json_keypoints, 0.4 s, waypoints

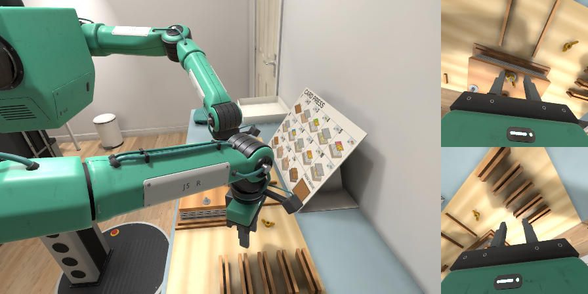R 624 -389 923, 0 0 -100, -50 -86 0, 36. L 596 -156 903, -1 0 -100, 14 -99 0, 42. Base. Camera 576 -731 1360, 0 86 -51, 100 -5 -7
{"right": {"points": [623.9, -389.1, 1042.9, 637.9, -364.7, 922.9, 609.7, -413.1, 922.9]}, "left": {"points": [597.0, -156.3, 1022.5, 600.7, -186.7, 902.4, 592.0, -125.5, 902.6]}, "base": [0.0, 0.0, 0.000]}

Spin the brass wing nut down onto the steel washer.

{"right": {"points": [624.5, -389.4, 1042.4, 638.3, -364.9, 922.4, 610.2, -413.3, 922.4]}, "left": {"points": [608.6, -189.9, 1021.6, 612.4, -219.7, 901.4, 604.0, -158.4, 901.8]}, "base": [-0.3, 0.0, 0.000]}
